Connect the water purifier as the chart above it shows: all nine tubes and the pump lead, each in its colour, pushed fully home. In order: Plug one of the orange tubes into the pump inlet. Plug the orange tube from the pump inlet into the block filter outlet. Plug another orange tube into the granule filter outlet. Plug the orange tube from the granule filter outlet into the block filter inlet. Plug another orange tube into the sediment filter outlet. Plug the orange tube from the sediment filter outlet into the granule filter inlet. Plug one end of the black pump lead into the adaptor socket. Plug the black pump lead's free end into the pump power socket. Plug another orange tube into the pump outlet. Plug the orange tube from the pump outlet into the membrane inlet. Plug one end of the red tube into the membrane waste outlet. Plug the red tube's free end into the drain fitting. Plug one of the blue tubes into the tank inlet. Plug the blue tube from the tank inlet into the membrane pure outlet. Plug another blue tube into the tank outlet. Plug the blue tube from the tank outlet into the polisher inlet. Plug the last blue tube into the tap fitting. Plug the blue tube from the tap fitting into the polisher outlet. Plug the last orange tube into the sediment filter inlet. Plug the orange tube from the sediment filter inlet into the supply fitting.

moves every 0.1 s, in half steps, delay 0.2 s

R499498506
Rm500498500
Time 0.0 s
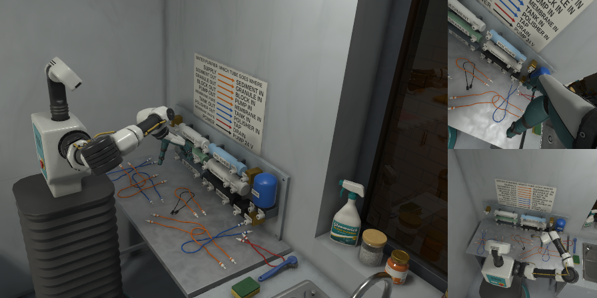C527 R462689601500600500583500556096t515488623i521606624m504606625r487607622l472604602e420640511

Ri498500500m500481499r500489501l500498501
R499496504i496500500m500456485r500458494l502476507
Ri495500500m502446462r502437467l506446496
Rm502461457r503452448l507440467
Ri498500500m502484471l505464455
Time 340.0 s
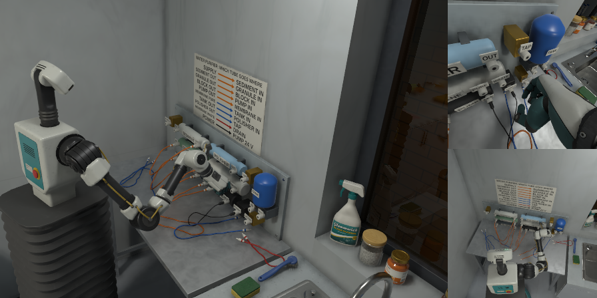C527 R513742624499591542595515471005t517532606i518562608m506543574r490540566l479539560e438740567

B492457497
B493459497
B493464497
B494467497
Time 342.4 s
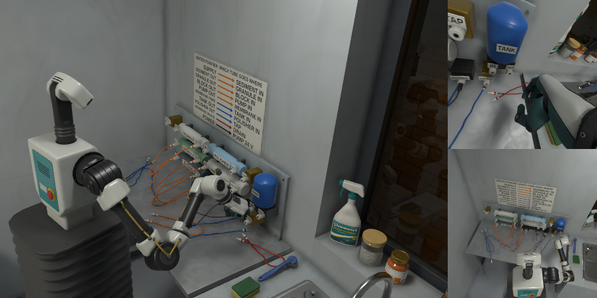C527 R526747584493598518598503521005t517532606i518562608m506543574r490540566l479539560e461737514

R506538501489442504500
R513544505497442503500
R521552509505444505500
R534566514517452506500
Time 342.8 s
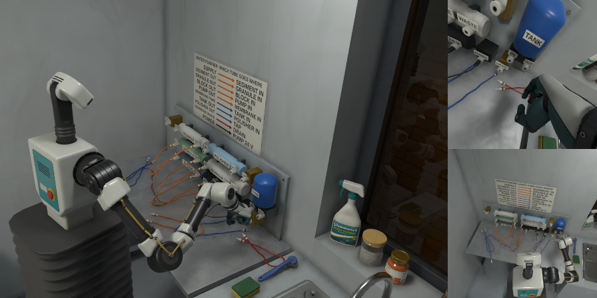C527 R528755584486599507583508556005t517532606i518562608m506543574r490540566l479539560e465732509

R546574522527464506500
R553570530529486506500
R554562532527506510500
R545548530520516513500
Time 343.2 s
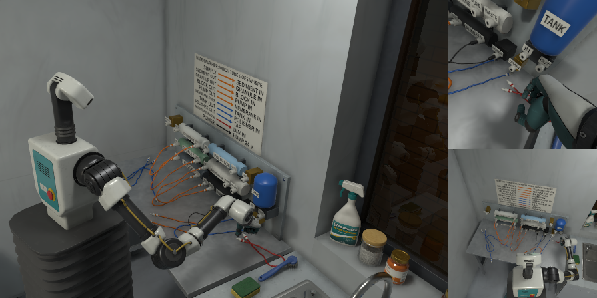C527 R537770588478596518565501576005t517532606i518562608m506543574r490540566l479539560e467732515

R533532526512518513500
R520518519506516510500
R512508511503510505500
hold
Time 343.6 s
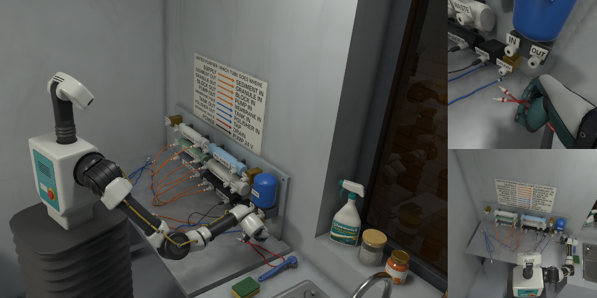C527 R544778594471591530573500569005t517532606i518562608m506543574r490540566l479539560e469733526

hold
hold
R483480492498492491500
R467464481493482484500
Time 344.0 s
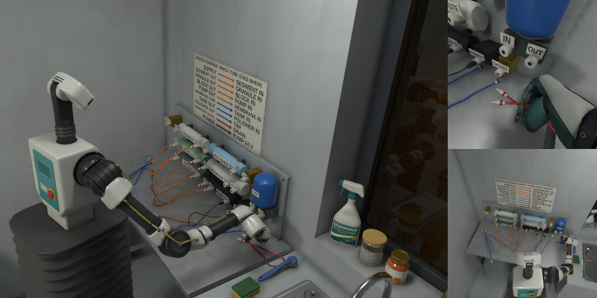C527 R545779595472591531574500568005t517532606i518562608m506543574r490540566l479539560e470733527

R448444466485474476500
R437438460478472471500
R453460473476490470500
R485494495482514478500
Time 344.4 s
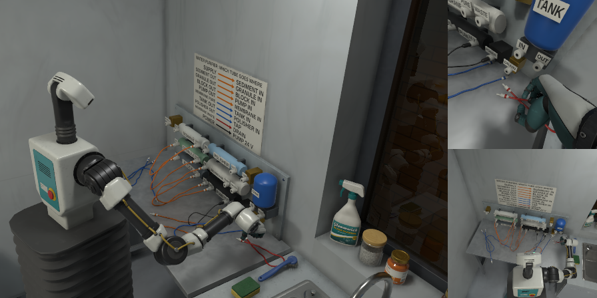C527 R535768587486598515561496579005t517532606i518562608m506543574r490540566l479539560e466732512

R522526519495530493500
R550546535507532508500
R551544538509526514500
R539532529507520514500
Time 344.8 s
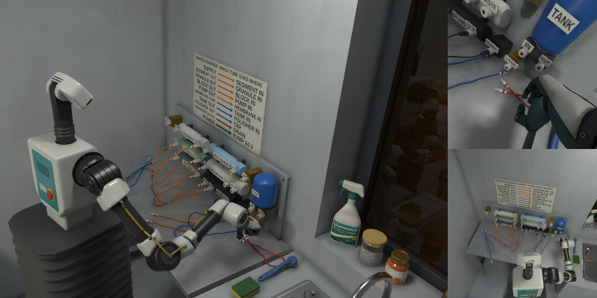C527 R540774590492599514573496568005t517532606i518562608m506543574r490540566l479539560e462738519

R523516517504514509500
R510506508503508505500
R502500502502502502500
hold
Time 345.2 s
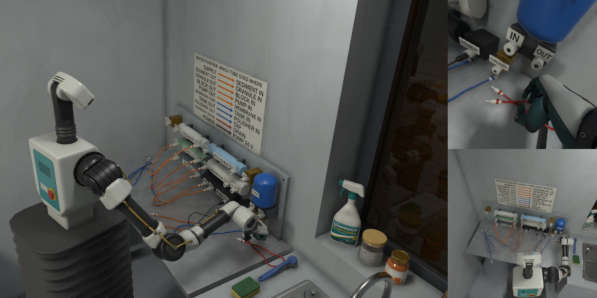C527 R546779595486597519580500560005t517532606i518562608m506543574r490540566l479539560e464737529

hold
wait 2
R490506510
R479516520
R470526526
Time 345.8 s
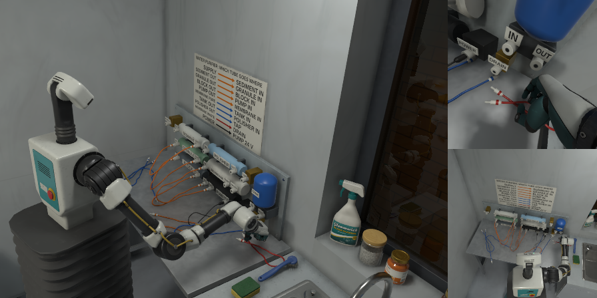C527 R546779595486597520580500560005t517532606i518562608m506543574r490540566l479539560e464738530

R467532528
R473538523
R479540512
R489532506
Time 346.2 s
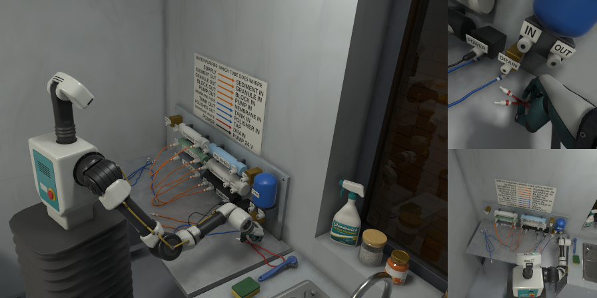C527 R540787601485597520580500560005t517532606i518562608m506543574r490540566l479539560e459742534

R493522503
hold
hold
R496502499i500501501
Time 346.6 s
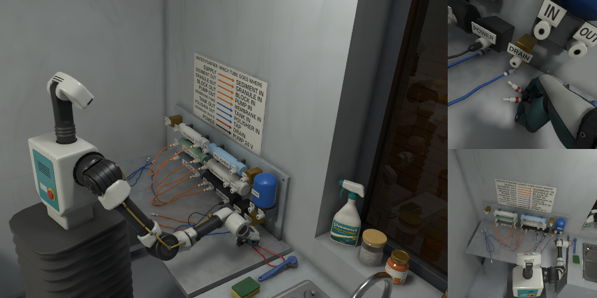C527 R539792602486597520580500560005t517532606i518561607m506543574r490540566l479539560e458743536

hold
hold
hold
Rt500505500i500496501
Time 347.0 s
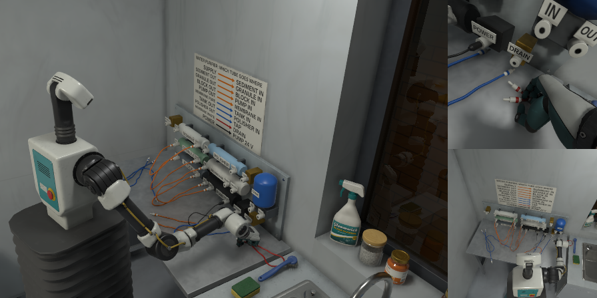C527 R539792601486597520580499560005t517532606i518561607m506543574r490540566l479539560e458743536

hold
Ri500495500
Ri500495500
R494502499t500496500i500495500
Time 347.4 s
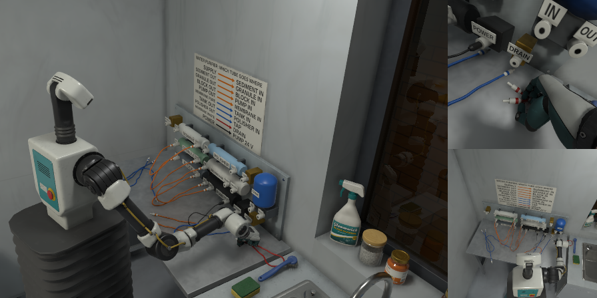C527 R539792602486597520580499560000t517536607i518559608m506543574r490540566l479539560e458743536

Ri500495500
Rt500501499i500498499
Rt501508497i501496497m500500497r500500498l500500498
Rt502512494i502492495r500500497
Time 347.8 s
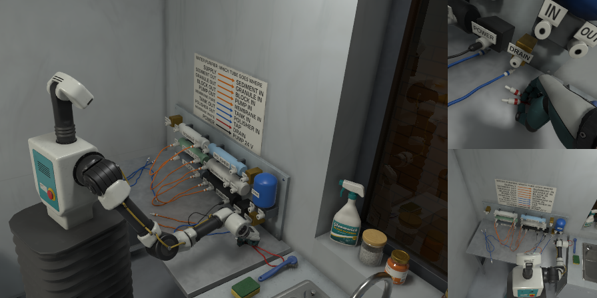C527 R539792602486597520580499560000t517533607i519554608m506543574r490540566l479539560e458743536

Rt502511494i502491495m500500497l500500497
R496500499t501510495m500500497r500500497
R496494499m500500497r500500497l501500498
R496490499m500500497l501501498
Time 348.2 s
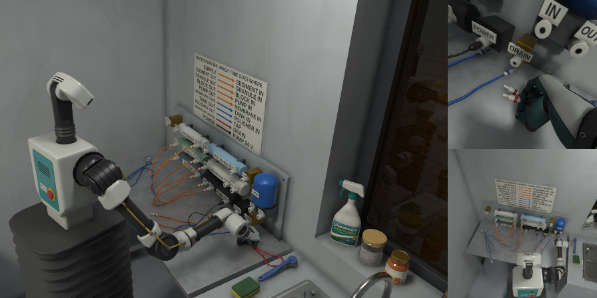C527 R539792602486597520580499560000t519537606i522553606m506543571r490540563l479540557e458743536

R498490500t500511494m500500497r500500497l500501498
Ri498491495m500500497l500500498
R498494502m500500497r499501497l500500498
Rm500500497l500501498
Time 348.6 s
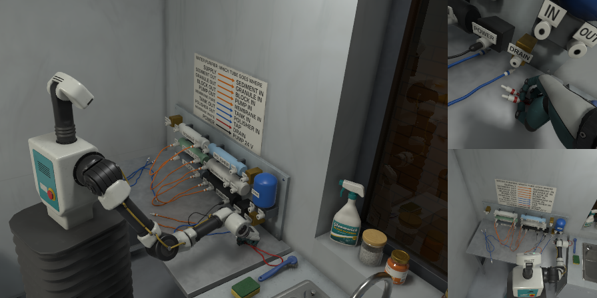C527 R539791601485597520580500560000t519537606i523553607m506543567r491540559l479540554e458743535

Rm500501498l500501498
Rr500501499
R495488497500502500500m500501499l500501499
R492472492500504500500r500501499
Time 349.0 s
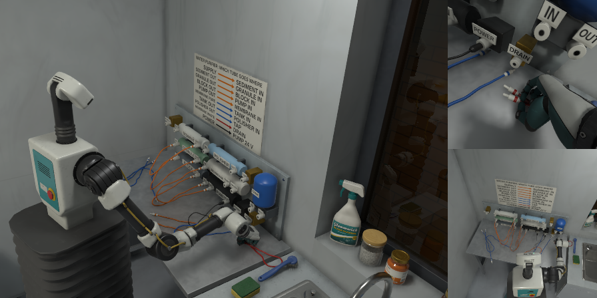C527 R538791602485597520580500560000t519537606i521553607m506544563r490541557l478541552e458743535

R482466480500504500500r500501499
R468470466500506500500r500501499
R458484458500506500500
R451496461500506500500
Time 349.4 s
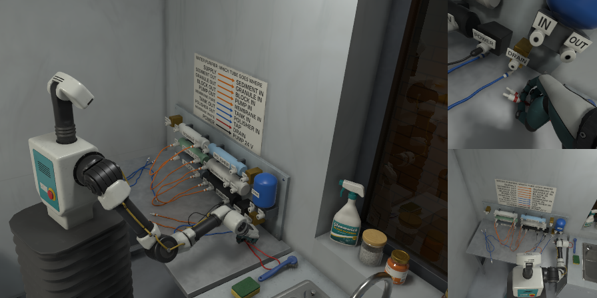C527 R536787599486597520582500558000t519537606i521553607m506545563r490542556l478542551e456744528

R451512471
R454524484500502500500
R464526496
R476520505
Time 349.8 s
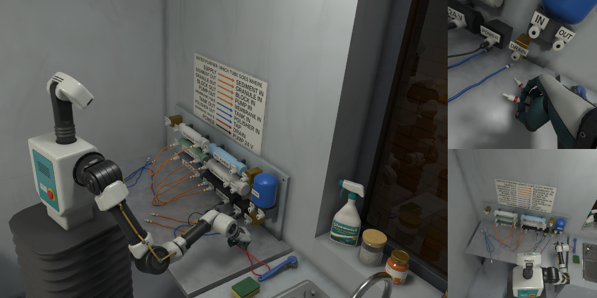C527 R526788591487597520584500555000t519537606i521553607m506545563r490543556l478542551e449746517

R487512505
hold
hold
R498498502
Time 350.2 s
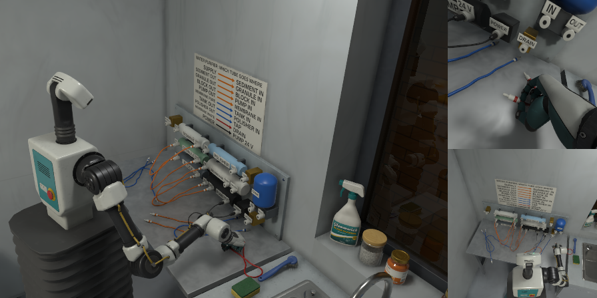C527 R522792591487597520584500554000t519537606i521553607m506545563r490543556l478542551e446748517

hold
Rt500510494i500492495m500500501r500500501
Rt500503497i500498498m500499505r500499502l501498503
Rt499496499i499507500m500498508r500498506l501498506
Rt499493501i498510501m500500506r500498509l501498507
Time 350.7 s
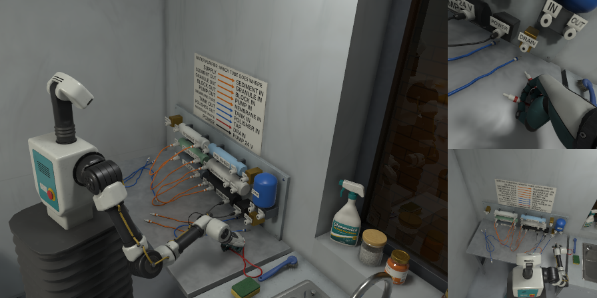C527 R522792591487597520584500554000t518537606i520553607m506544564r490542557l478541552e446748517

Rt499493501i497510501m500500506
Rt500496501i498505501m500500505l500499502
Rt500499500i500501500m500500502l500500501
Rm500500501l500500501
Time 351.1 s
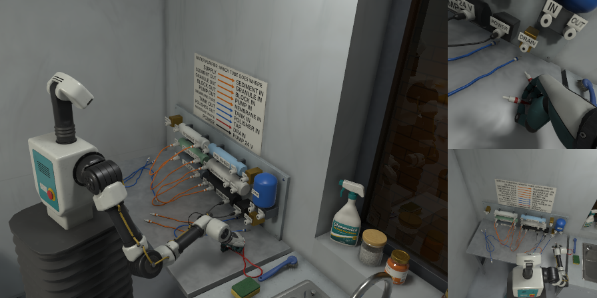C527 R522792591487597520584500554009t517530607i518564608m506543573r490540565l479539559e446748517

R498486500
R498468500
R500450498
R504438493
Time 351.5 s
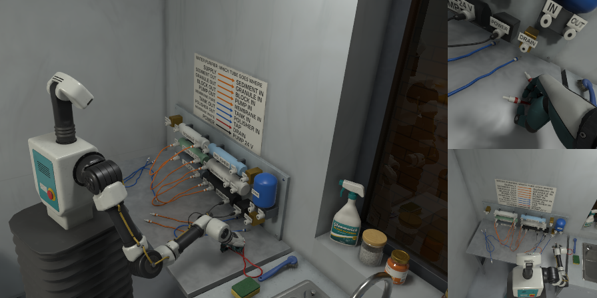C527 R522790591487597521584500554009t517530607i518564608m506543574r490540566l479539560e446747516

R510434484
R516438475
R517448469
R519464469
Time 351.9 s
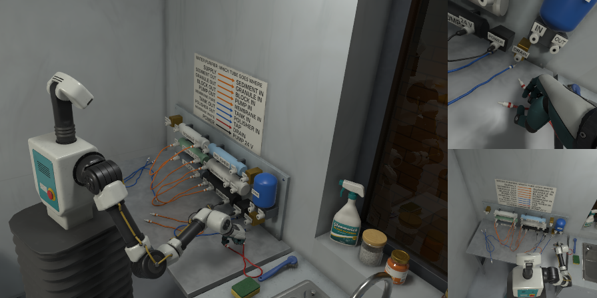C527 R524778589487597520584500554009t517530607i518564608m506543574r490540566l479539560e453741509

R515478477
R507488485
R503492495
hold
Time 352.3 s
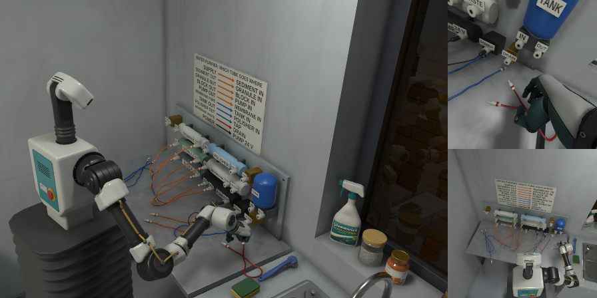C527 R528772583487597520584500554009t517530607i518564608m506543574r490540566l479539560e458734501

hold
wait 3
R500498502
hold
hold
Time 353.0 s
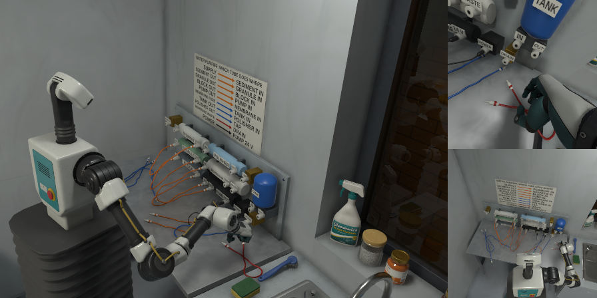C527 R528771582487597520584500554009t517530607i518564608m506543574r490540566l479539560e458734501

hold
R497478503499488496500t500502499i500498499
R499464506501478494500t501505498i501495498m500500498r500500498l500500498
R502490509507472504500t500502499i500498499m500501500r499500500l500500499
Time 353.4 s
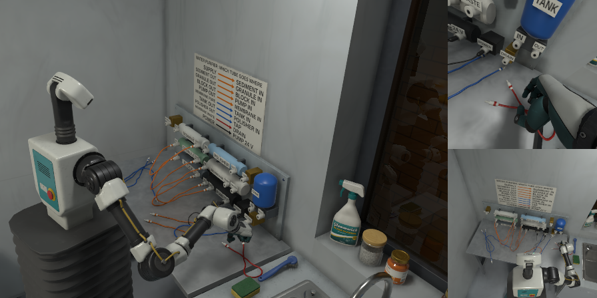C527 R528770583487597520582499557008t517530606i518564608m506543574r490540566l479539560e459733501

R504528511515470516500t501505498i501495498m500500498r500500498l500500498
R504546511518480520500t500499500i500499500m500500501r500500501l500500501
R502546509517494518500t500503499i500496499m500500499r500501499l500500499
R499534504512500513500t499498502i499503502m500500502r500500502l500500502
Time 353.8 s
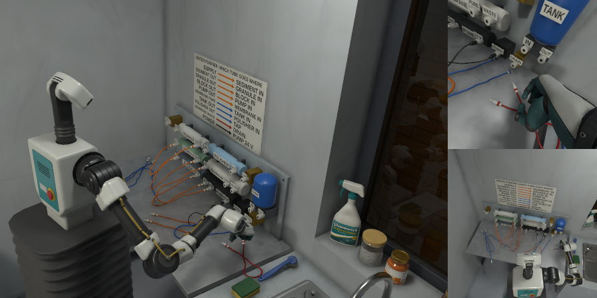C527 R529774585476594525570499571002t518535605i519559606m506543572r490540564l478539558e463730502

R498518502
R498504502
R498500502500502500500
Rt500499500
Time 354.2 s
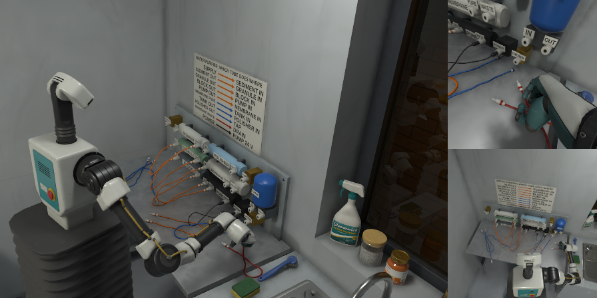C527 R529779585470591530570500571005t517533606i518562608m506543574r490540566l478539560e462732505

hold
R496498501
R488506510
R480514518
R472526525500502500500
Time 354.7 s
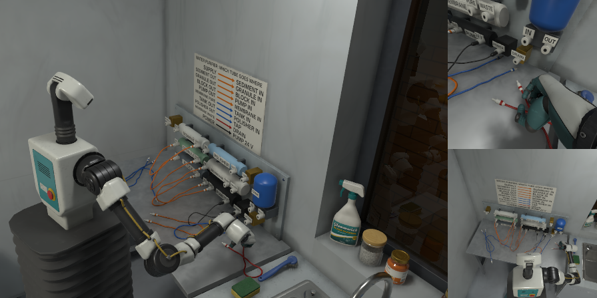C527 R528780586470591530571500571005t517532606i518562608m506543574r490540566l478539560e462733505

R469534528500504500500
R474540525
R482540517
R490532510
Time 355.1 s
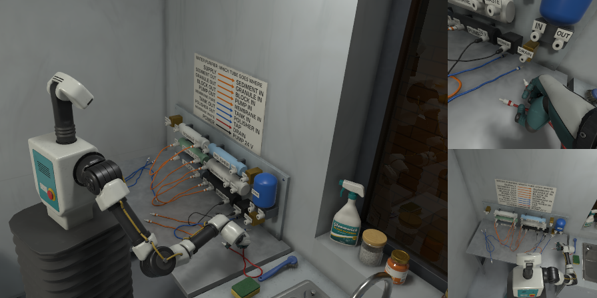C527 R522787591470591531572500570005t517532606i518562608m506543574r490540566l478539560e456740510

R495520503
R498508502
hold
hold
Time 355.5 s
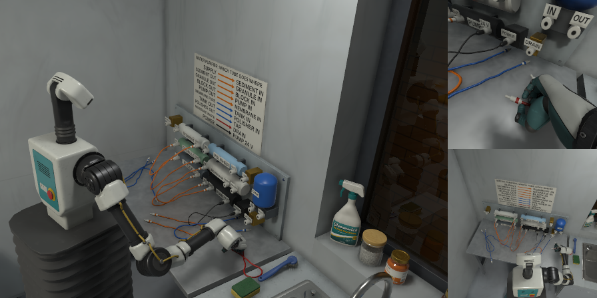C527 R521792593471591531572500570005t517532606i518562608m506543574r490540566l478539560e454742513

hold
Rt500505500i500495500
hold
Ri501495500
Ri501495500
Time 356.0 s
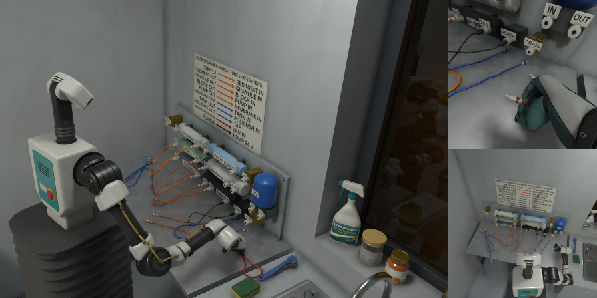C527 R521792593471591531572500570002t518535606i518559608m506543574r490540566l478539560e454742513

Rt500496500i500499500
Rt500501499i500496498m500500499r500500499l501500499
Rt501507497i501492496m500500497r500500497l501500497
Rt501511495i502490494m500500497
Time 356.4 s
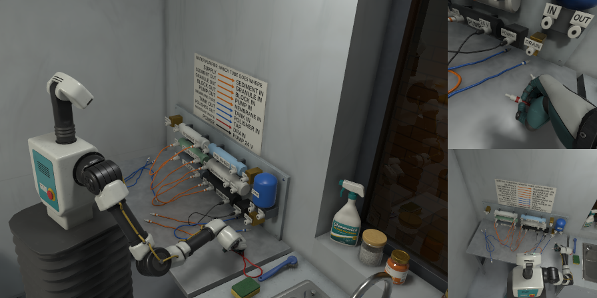C527 R521792593471591531572500570000t518535606i519556608m506543574r490540566l478539560e454742513

R498496500m500500497r500500497l501500497
R498488500t501510495i502491495m500500497r500500497
R498480502t501508496i502492496m500500497r500500497l500500498
R498472502t500505498i500495498m500500497r500500497l500500498
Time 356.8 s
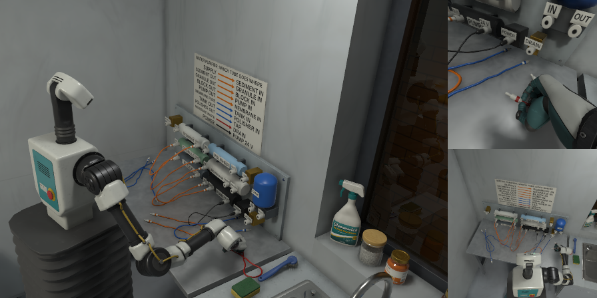C527 R521792592471591530572500570000t518537605i519554607m506543570r490540563l479539556e454742513

R498468502t500504498i499496498m500500497r500500497l500500498
R498468500m500500497r500501497l500501498
R498472500m500500497l500501498
R498480500l500501498
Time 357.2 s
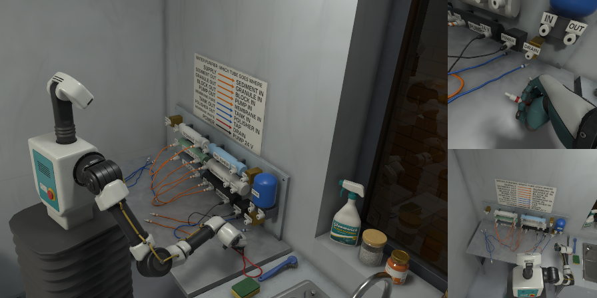C527 R521786593471591531572500570000t518537606i519554607m506543566r490540559l479540553e455740510

R498486502m500501498r500501499
Rl500501499
Rm500501499r499501499
Rr499501499
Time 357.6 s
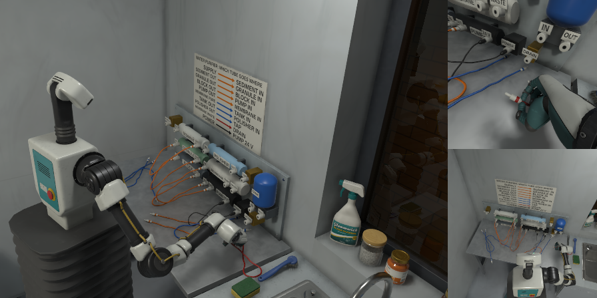C527 R521784593471591531572500570000t518537606i519554607m506544563r490541557l478541552e456739509

hold
R498484502498500498500r500501499
R494460501496498491500
R489426502492494482500
R485396505488494473500r500501500
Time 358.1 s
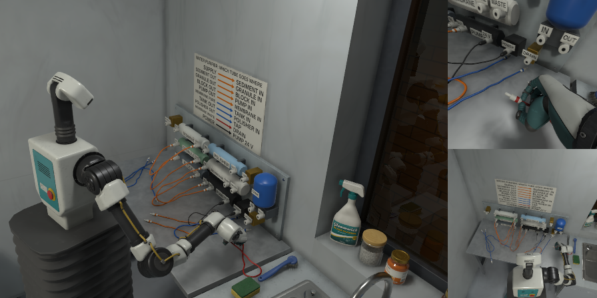C527 R521780593473592529571499570000t518537606i519554607m506545563r490542556l478541551e456739508

R483382504486498468500t501506497i501494497
R481378504488506469500t501507497i501493497
R483378504496518472500t501508496i501492496
R483376504504532474500t501509495i501491495
